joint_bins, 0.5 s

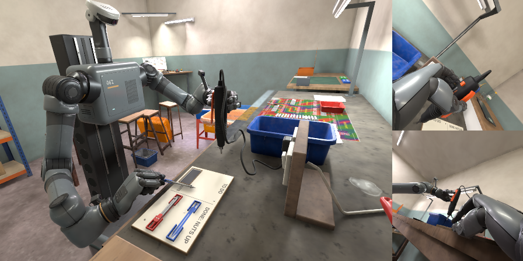R joints -6 18 27 100 126 -76 -72, 492 -269 20, 46 84 -29, 29 17 94, 0, tips 16 38 123, 24 52 125, 6 45 64, -14 43 57. L joints 40 32 -46 107 5 -24 135, 618 -99 221, 14 -99 -2, -99 -14 -1, 40, tips 16 -18 124, 26 -75 124, 6 -75 125, -13 -39 59. Torso joints 500. Base. Camera 816 -664 370, -42 83 -37, 90 43 -5

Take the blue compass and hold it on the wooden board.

124 112 133 123 138 132 125 0 128 128 128 128 128 128 128 128 128 128 128 128 128 128 128 128 128 128 128 67 128 128 128 128 128 128 128 128 128 128 128 128 128 128 128 128
